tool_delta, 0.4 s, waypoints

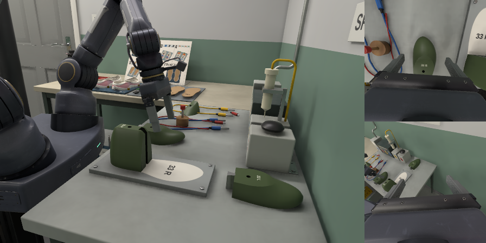R -146 -25 162, 79 54 29, 33 3 -94, 110. L -46 239 652, 24 97 -7, -28 0 -96, 108. Camera 301, 1 34 94, 100 -3 0

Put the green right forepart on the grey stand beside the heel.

R500500500 L496500533500500500500
